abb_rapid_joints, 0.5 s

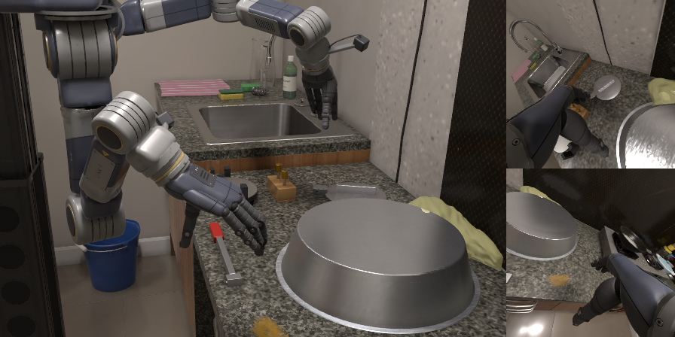R joints 75 5 -7 130 37 -106 -31, 293 -400 206, 11 7 -99, 96 -26 9, 96, tips 15 -12 123, 21 106 124, 4 106 125, -13 107 122, -28 104 102. L joints -1 98 -101 61 74 -98 129, 584 20 272, 7 -14 -99, -41 -91 10, 96, tips 15 12 123, 21 -106 124, 4 -106 125, -13 -107 122, -28 -104 102. Torso joints 695. Base. Camera 215 -1151 617, 15 92 -36, 99 -16 1
T_ROB_R: MoveAbsJ [75.1,4.8,-7.3,130.5,37.5,-106.1,-30.9], vmax, fine, tool0;
T_ROB_R: g_MoveTo 96.0;
T_ROB_R: Set_thumb [14.9,-12.0,123.1];
T_ROB_R: Set_index [21.1,105.6,124.2];
T_ROB_R: Set_middle [3.9,106.3,125.3];
T_ROB_R: Set_ring [-12.6,106.7,121.6];
T_ROB_R: Set_little [-28.1,104.4,102.2];
T_ROB_L: MoveAbsJ [-1.4,98.2,-101.5,60.7,73.9,-98.0,128.6], vmax, fine, tool0;
T_ROB_L: g_MoveTo 96.0;
T_ROB_L: Set_thumb [15.0,12.0,123.1];
T_ROB_L: Set_index [21.1,-105.7,124.2];
T_ROB_L: Set_middle [4.0,-106.2,125.3];
T_ROB_L: Set_ring [-12.6,-106.9,121.6];
T_ROB_L: Set_little [-28.1,-104.4,102.2];
Set_torso [694.6];
Set_base [0.0,0.0,0.0];

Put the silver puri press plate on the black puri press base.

T_ROB_R: MoveAbsJ [76.8,6.1,-9.0,130.9,38.1,-107.2,-29.7], vmax, fine, tool0;
T_ROB_L: MoveAbsJ [-1.5,98.9,-101.3,60.6,74.3,-98.4,128.3], vmax, fine, tool0;
Set_torso [642.2];
Set_base [0.0,-0.1,0.0];
